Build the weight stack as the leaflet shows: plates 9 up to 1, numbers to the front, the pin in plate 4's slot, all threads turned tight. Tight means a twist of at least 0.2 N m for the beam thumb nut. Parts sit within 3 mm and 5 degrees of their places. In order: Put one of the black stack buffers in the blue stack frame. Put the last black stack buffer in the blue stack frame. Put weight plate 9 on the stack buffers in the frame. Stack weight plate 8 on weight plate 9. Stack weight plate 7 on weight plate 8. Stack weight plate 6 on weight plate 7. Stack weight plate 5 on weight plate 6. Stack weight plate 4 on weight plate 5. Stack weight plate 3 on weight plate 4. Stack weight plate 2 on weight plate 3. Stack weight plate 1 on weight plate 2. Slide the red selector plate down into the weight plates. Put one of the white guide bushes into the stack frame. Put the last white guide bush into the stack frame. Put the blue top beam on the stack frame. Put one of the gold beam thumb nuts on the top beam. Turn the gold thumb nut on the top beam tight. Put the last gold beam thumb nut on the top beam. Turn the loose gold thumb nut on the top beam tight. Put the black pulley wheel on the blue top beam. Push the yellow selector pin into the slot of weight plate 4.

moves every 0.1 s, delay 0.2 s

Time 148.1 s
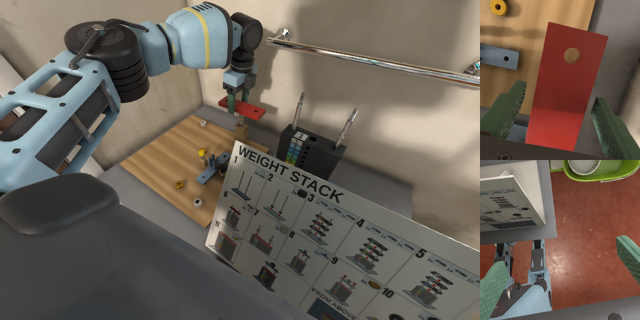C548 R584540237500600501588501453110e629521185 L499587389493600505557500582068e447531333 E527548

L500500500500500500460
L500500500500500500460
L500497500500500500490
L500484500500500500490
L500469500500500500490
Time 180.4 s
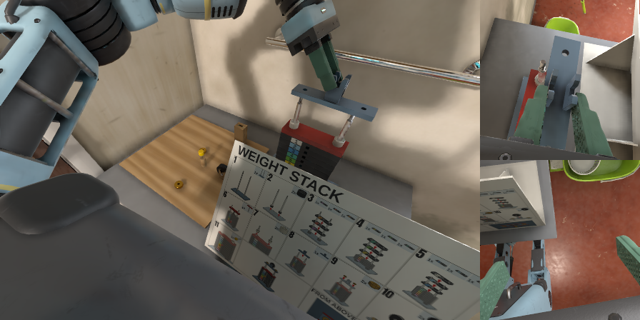C548 R584539237500600501588501453110e629521185 L546542335552576460439499421026e447513328 E527548

hold
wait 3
L500499499
hold
hold
hold
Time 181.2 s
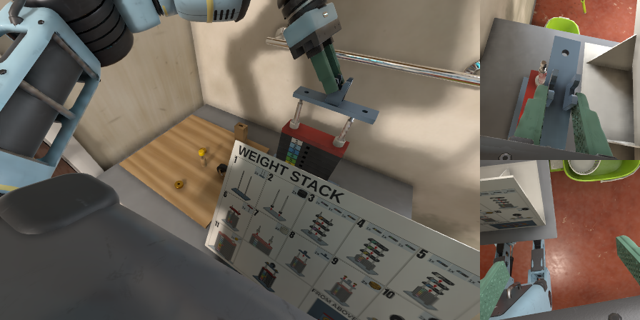C548 R584539237500600501588501453110e629521185 L546542335552576460439500421026e447513328 E527548

L501498510
L502498518500500500500
L502499517e513507502
L502501511e508508502
L500506506500500500500e504509503
L500512502e500508503
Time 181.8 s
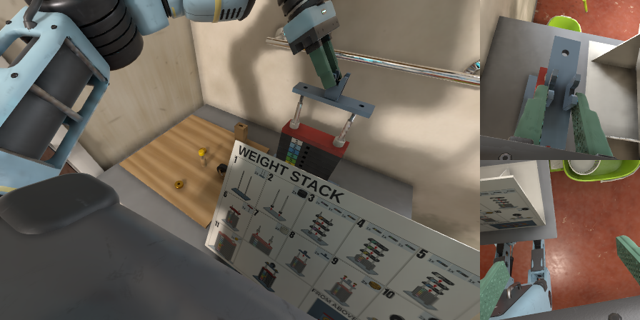C548 R584540237500600501588501453110e629521185 L547543341551576460439499421026e452516328 E527548

L500517500
L500518499
L499513499
hold
L500502500
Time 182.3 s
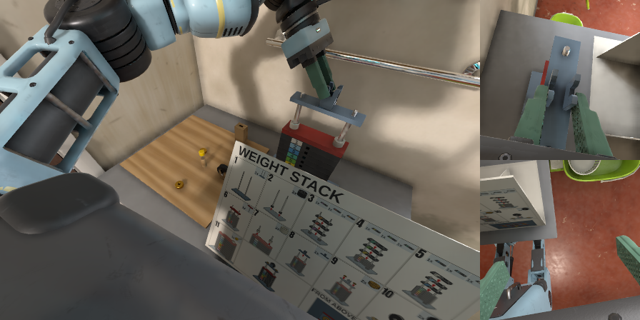C548 R584540237500600501588501453110e629521185 L547551342552576460439500421026e451521330 E527548

hold
L500503499501500501516
hold
L500501500
hold
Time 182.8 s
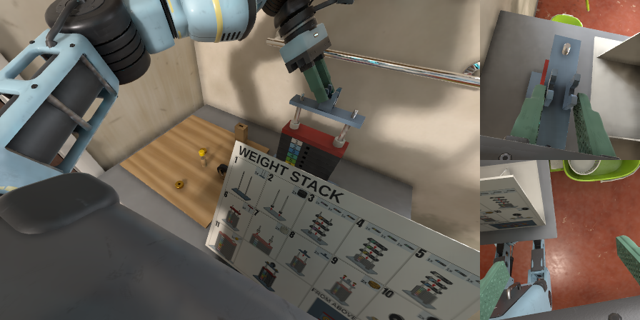C548 R584540237500600501588501453110e629521185 L547552342552576460439500420042e450521330 E527548

L500497500
L500485500
L497473500
L481478498500500502500
L463492496500499504500e465489499
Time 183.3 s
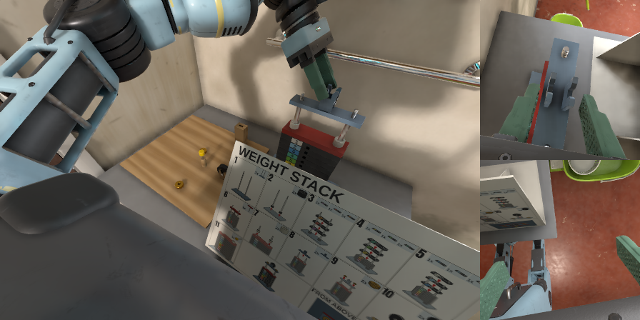C548 R584540237500600501588501453110e629521185 L547546342551576461439500420042e451519329 E527548

L448500496502496507500e452490499
L440501495503495510500e449491496
L439501495504494512500e452489492
L439502495504493514500e455490489
L438504496505492515500e457492487
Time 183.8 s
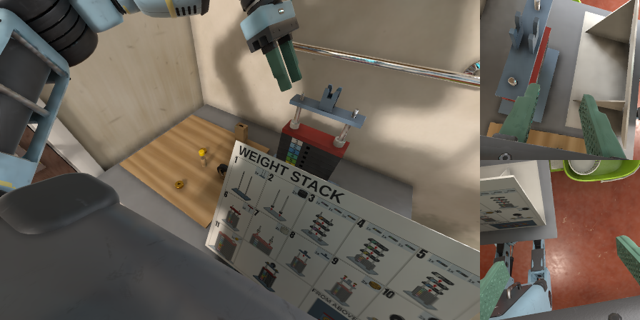C548 R584540237500600501588501453110e629521185 L517544340541586469447495415042e428513328 E527548

L438509496506491516500e458494485
L440515496506490516500
L442521497507490515500
L446529498507491514500
L450536498507491514500
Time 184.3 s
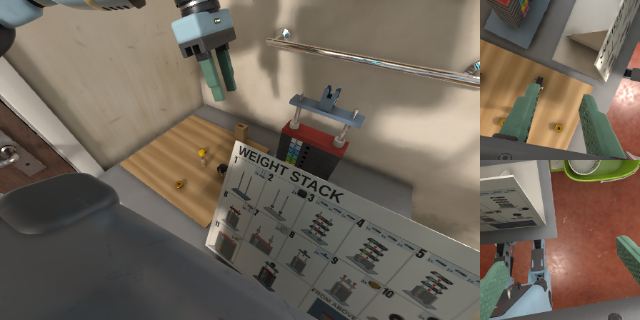C548 R584540237500600501588501453110e629521185 L487550338522596484463493407042e405512321 E527548

L456543498507491513500
L462547498507492511500e477517491
L468550498505494508500e480518492
L472551498504496506500e481522493
L475553498e482526493
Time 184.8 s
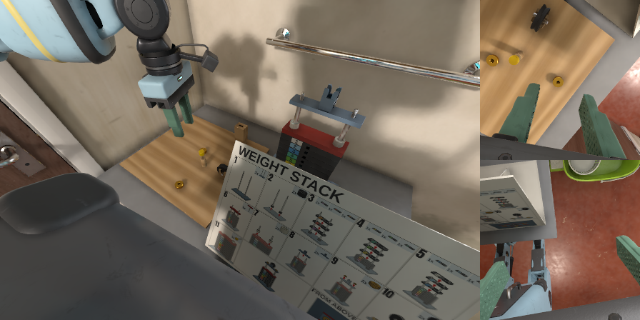C548 R584540237500600501588501453110e629521185 L465574337503600498479499402042e390521316 E527548

L477554498e483526492
L479554497e484528492
L482553497
L487545498
L493532499
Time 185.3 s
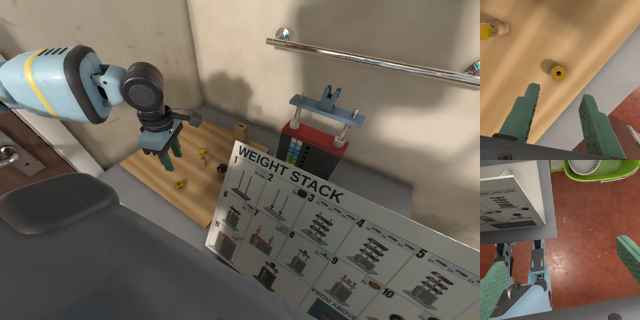C548 R584540237500600501588501453110e629521185 L452605336500600500480500402042e381536312 E527548

L498517500
hold
hold
hold
L500500500
L500502500
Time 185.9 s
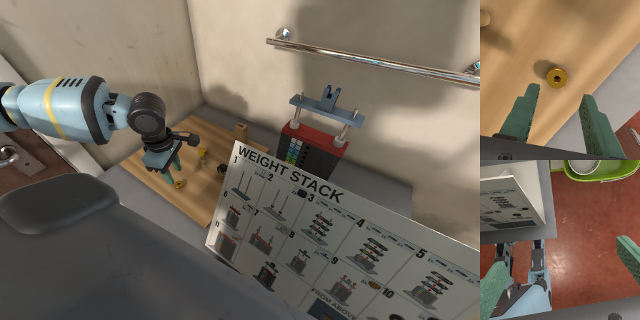C548 R584540237500600501588501453110e629521185 L451612336500600500480500402042e380538311 E527548

L500515501
L500528503
L500533503
L500530501
L500518500
L500506500
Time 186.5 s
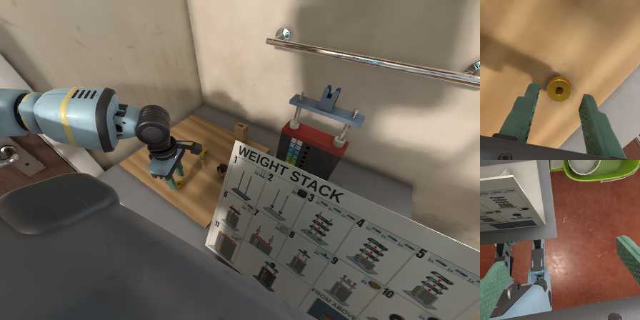C548 R584540237500600501588501453110e629521185 L451625337499600500480500402042e383541314 E527548

hold
hold
L500500500500500500460
L500500500500500500460
L500500500500500500465
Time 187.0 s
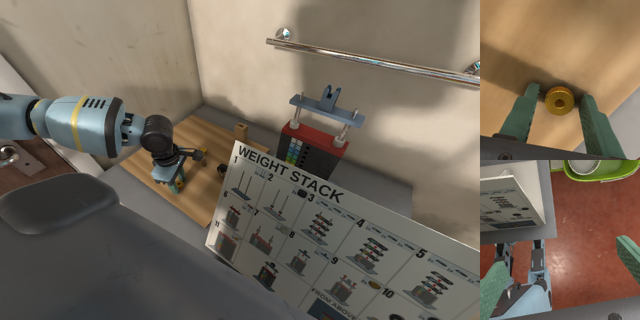C548 R584540237500600501588501453110e629521185 L451626337500600500480500402035e383542314 E527548

hold
L500492500
L500478500
L503465500
L509457501
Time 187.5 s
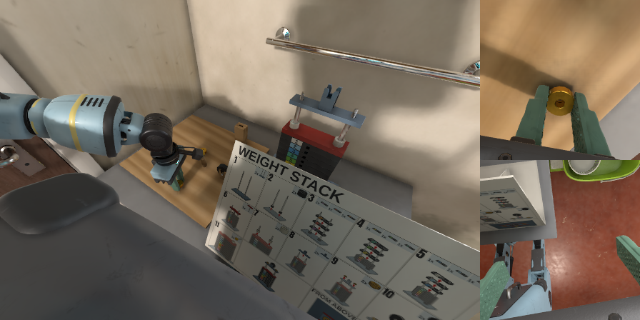C548 R584540237500600501588501453110e629521185 L451620337500600500480500402024e382541313 E527548

L517452503
L526449505
L533448507
L536450507e531472518
L538451507500499500500
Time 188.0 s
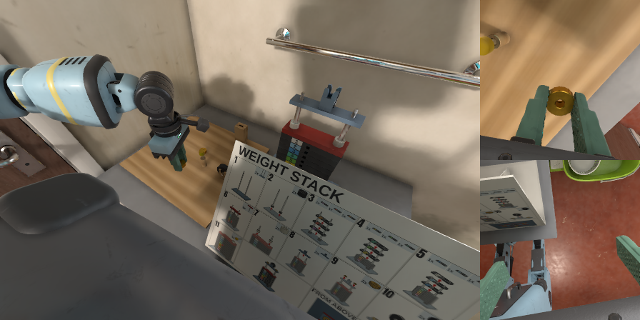C548 R584540237500600501588501453110e629521185 L461596339500600500480500402024e388533317 E527548

L539451508500498500500
L540452508500498500500
L540453508
L542455508501498500500e542472507
L545458508e548472505
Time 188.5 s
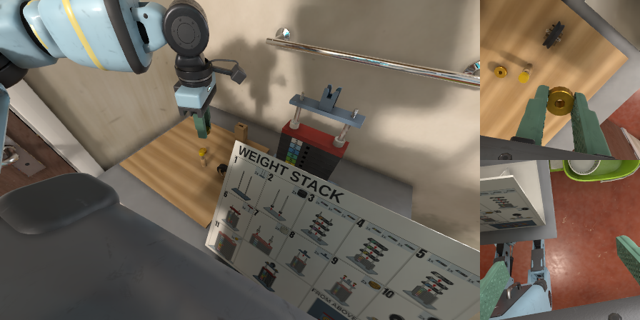C548 R584540237500600501588501453110e629521185 L483570342500600500482500402024e408518325 E527548

L549462509500498500500
L553469510500498500500
L557479511501498500500
L560489512
L555497511e559500495
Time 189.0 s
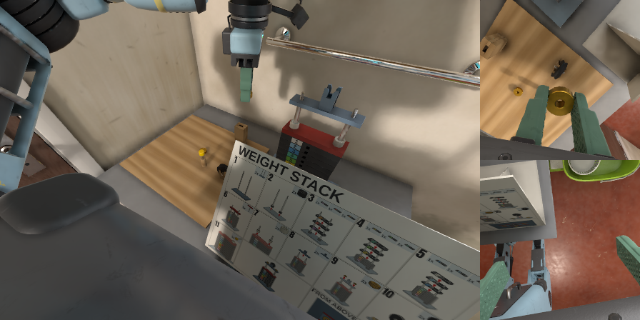C548 R584540237500600501588501453110e629521185 L510551347499600499486499401024e438507326 E527548

L545501509e548501492
L528502506
L512502503
hold
hold
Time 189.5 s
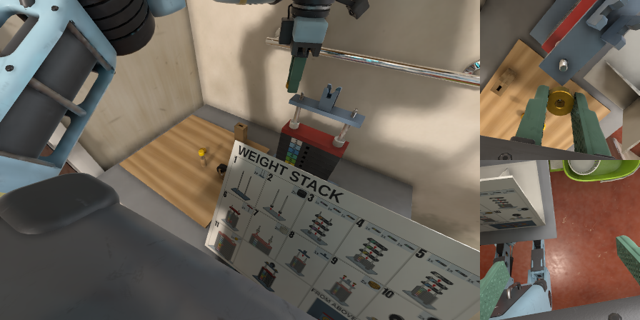C548 R584540237500600501588501453110e629521185 L530551351500600500486500401024e460508323 E527548

L499500501500499500500
hold
hold
L509501499500498500500
L518502498500497500500
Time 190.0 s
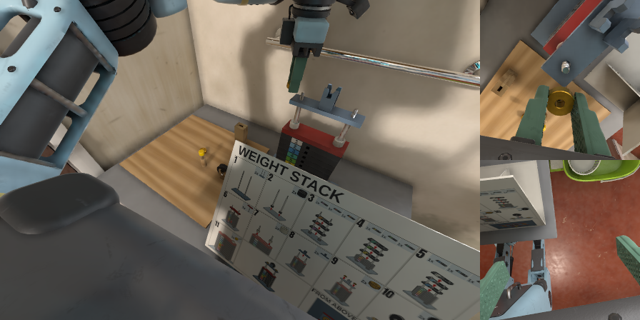C548 R584540237500600501588501453110e629521185 L530551351500600500487500401024e460508323 E527548

L518502498501496500500
L511502499501496500500
L504504499
L500507500
hold
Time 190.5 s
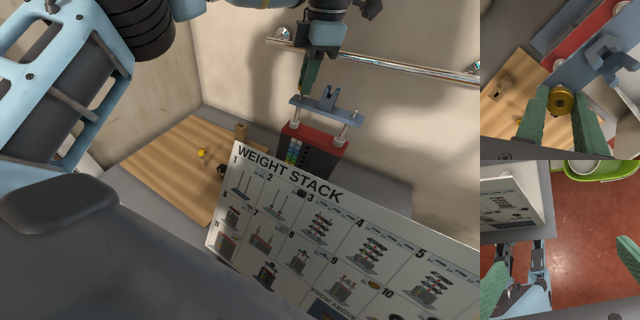C548 R584540237500600501588501453110e629521185 L537552350499600500493500400024e467509321 E527548

L500502500
hold
hold
L500502500500497500500
L500505500500494500500
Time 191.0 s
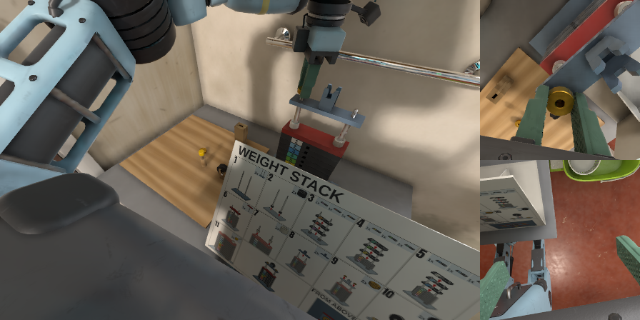C548 R584540237500600501588501453110e629521185 L537553350500600500493500400024e466510322 E527548

L500507500500494500500
L500507500500494500500
L500504500
hold
hold
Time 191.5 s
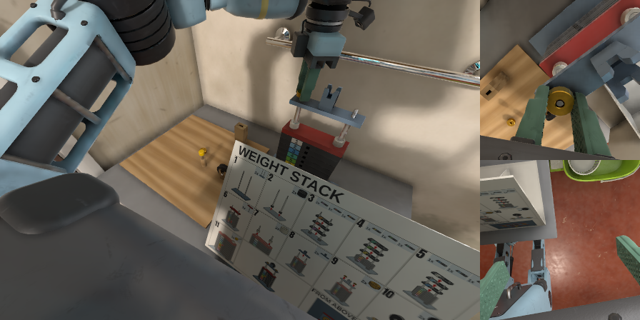C548 R584540237500600501588501453110e629521185 L537555350500600500503500400024e466511322 E527548

L500504500499523501500
L500504500499546501500e500505502
L500504500499555501500e499505502
L500504500499556501500e500504502
L500504500499556501500
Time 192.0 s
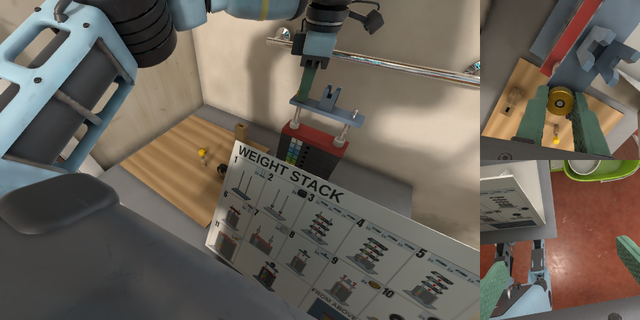C548 R584540237500600501588501453110e629521185 L537555350500600500452500412024e466512323 E527548

L500504500499556501500
L500504500499556502500
L500504500499556502500e502504501
L500503500499556502500
L500503500499556502500
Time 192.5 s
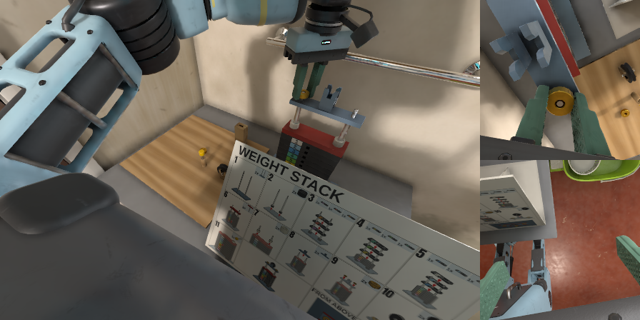C548 R584540237500600501588501453110e629521185 L537555350500600501400500507024e466514324 E527548

L500503500499556502500
L501503500499557502500e502506501
L501503500499557502500
L501503500499556502500e503504500
L501503500499556502500
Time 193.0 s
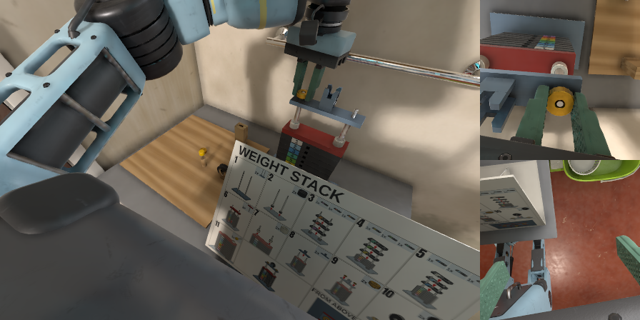C548 R584540237500600501588501453110e629521185 L537556350501600500446500584024e466518325 E527548

L501503499499556501500e501504501
L501503499500556501500
L501503499499557501500
L501503499499557501500e502504501
L501503499499556501500
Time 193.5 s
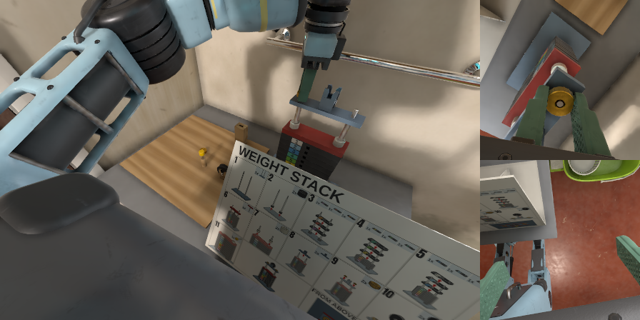C548 R584540237500600501588501453110e629521185 L537556350500600500545500590024e467519326 E527548

L501503499499556501500
L501503499499556501500e501503501
L501503499499556501500
L501503499499557502500
L501503499499557502500e502503500
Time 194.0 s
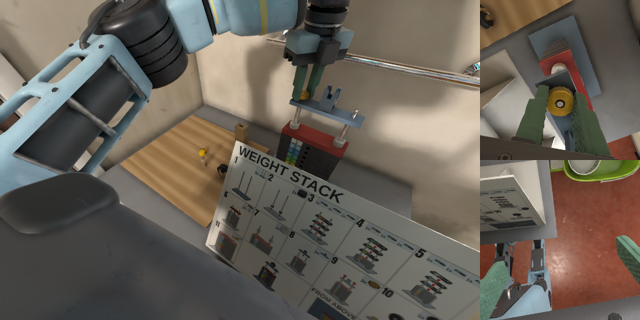C548 R584540237500600501588501453110e629521185 L537557351501600500600499508024e467521326 E527548

L501503499499556501500
L501503499499556501500
L501503499499553502500e502502500
L501503499499534502500
hold
